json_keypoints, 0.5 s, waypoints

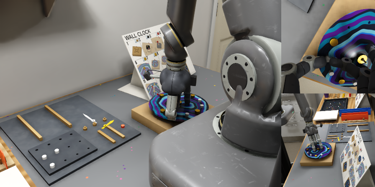R 427 -181 73, 6 -8 -99, 56 -82 10, 5, tips 0 -16 158, 30 95 176, 0 13 160, -30 96 176. Base. Camera -107 379 529, 71 -55 -44, -62 -79 -1
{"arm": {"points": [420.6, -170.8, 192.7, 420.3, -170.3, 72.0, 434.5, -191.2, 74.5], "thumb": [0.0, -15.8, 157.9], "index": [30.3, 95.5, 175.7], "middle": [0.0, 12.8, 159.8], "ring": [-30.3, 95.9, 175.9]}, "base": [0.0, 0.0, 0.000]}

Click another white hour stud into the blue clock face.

{"arm": {"points": [421.1, -172.4, 191.5, 418.0, -167.9, 70.6, 435.7, -194.0, 73.3], "thumb": [0.0, -18.8, 157.9], "index": [30.3, 94.7, 176.1], "middle": [0.0, 15.9, 160.0], "ring": [-30.3, 96.0, 175.8]}, "base": [0.0, -0.1, 0.000]}
